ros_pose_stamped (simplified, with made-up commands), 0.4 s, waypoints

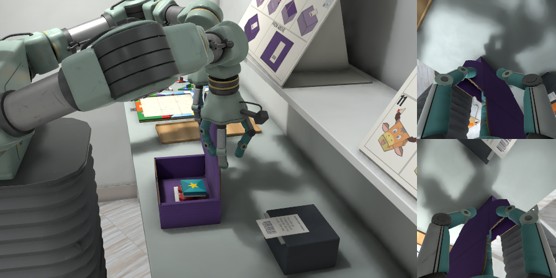R 525 -103 937, 5 5 -100, -98 -18 -6, 44, tips 0 -30 147, 27 13 147, -26 16 147. L 525 106 936, 5 -5 -100, 98 -18 6, 44, tips 0 30 146, 27 -14 147, -26 -16 147. Base. Camera 350 -920 1386, 15 88 -44, 99 -16 1
right_pose: {position: {x: 0.5245, y: -0.1026, z: 0.9366}, orientation: {x: -0.768, y: 0.639, z: -0.004, w: 0.037}}
right_gripper: {position: 0.0444}
right_thumb: {thumb_x: 0.0000, thumb_y: -0.0298, thumb_z: 0.1467}
right_index: {index_x: 0.0271, index_y: 0.0134, index_z: 0.1467}
right_middle: {middle_x: -0.0260, middle_y: 0.0161, middle_z: 0.1468}
left_pose: {position: {x: 0.5251, y: 0.1057, z: 0.9359}, orientation: {x: 0.767, y: 0.640, z: 0.004, w: 0.037}}
left_gripper: {position: 0.0442}
left_thumb: {thumb_x: 0.0000, thumb_y: 0.0297, thumb_z: 0.1462}
left_index: {index_x: 0.0268, index_y: -0.0138, index_z: 0.1467}
left_middle: {middle_x: -0.0256, middle_y: -0.0164, middle_z: 0.1469}
base: {forward: 0.0000, left: 0.0000, turn_left: 0.000}

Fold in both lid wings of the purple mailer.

right_pose: {position: {x: 0.5146, y: -0.1023, z: 0.9370}, orientation: {x: -0.642, y: 0.766, z: 0.004, w: 0.039}}
right_gripper: {position: 0.0440}
right_index: {index_x: 0.0247, index_y: 0.0163, index_z: 0.1466}
right_middle: {middle_x: -0.0258, middle_y: 0.0151, middle_z: 0.1472}
left_pose: {position: {x: 0.5159, y: 0.1057, z: 0.9360}, orientation: {x: 0.640, y: 0.767, z: -0.005, w: 0.039}}
left_gripper: {position: 0.0437}
left_thumb: {thumb_x: 0.0000, thumb_y: 0.0299, thumb_z: 0.1463}
left_index: {index_x: 0.0261, index_y: -0.0154, index_z: 0.1467}
left_middle: {middle_x: -0.0259, middle_y: -0.0147, middle_z: 0.1468}
base: {forward: -0.0002, left: 0.0000, turn_left: 0.000}
